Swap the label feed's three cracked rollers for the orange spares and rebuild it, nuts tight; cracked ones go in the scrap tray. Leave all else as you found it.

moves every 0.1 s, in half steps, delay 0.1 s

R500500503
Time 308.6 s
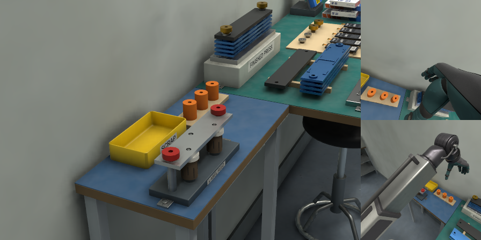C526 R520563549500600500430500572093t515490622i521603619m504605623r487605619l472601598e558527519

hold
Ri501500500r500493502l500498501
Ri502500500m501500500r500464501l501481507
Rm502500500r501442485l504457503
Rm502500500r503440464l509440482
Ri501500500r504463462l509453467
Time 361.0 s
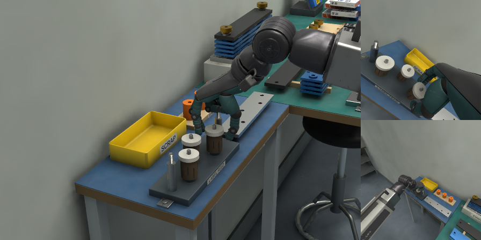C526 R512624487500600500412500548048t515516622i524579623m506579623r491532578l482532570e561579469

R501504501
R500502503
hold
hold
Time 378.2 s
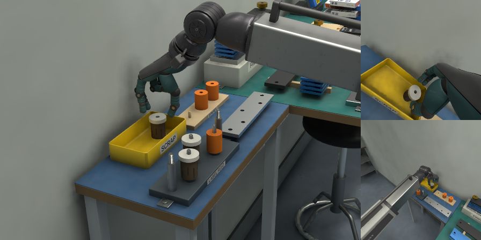C526 R482621513500600500413500549050t515515622i524580623m506580623r491532578l482532570e531576493

R499520501
R499520501
R500514503
R500508503
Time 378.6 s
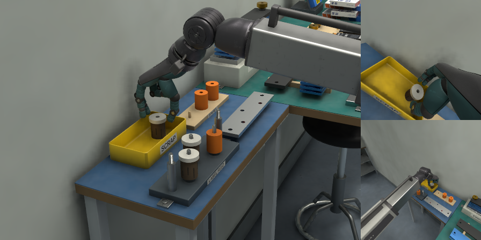C526 R482625513500600500413500549050t515515622i524580623m506580623r491532578l482532570e530579493

R501504501
R501502501
hold
hold
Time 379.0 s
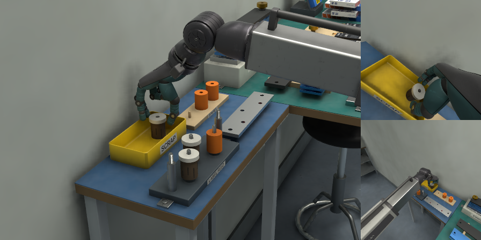C526 R482626513500600500413500549050t515515622i524580623m506580623r491532578l482532570e531580493

Rt500501500i500498500m500498500
Rt500505500i500495500m500495500
Rt500508500i500492500m500492500
Rt500510500i500495500m500495500
Rt500507500i500494500m500495500
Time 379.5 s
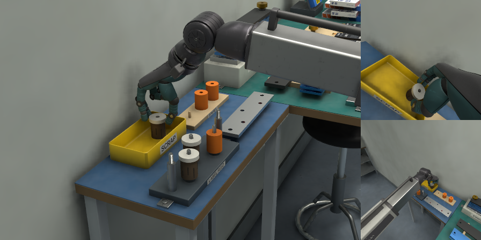C526 R482626513500600500413500549036t515522622i524573623m506573623r491532578l482532570e531580493

Rt500499500m500496500
Rt501511496i499489498m500490497r500499497l501500499
Rt503524491i498485497m500485495r500499496l501499496
R501496501t503528489i498485497m500486495l502499496
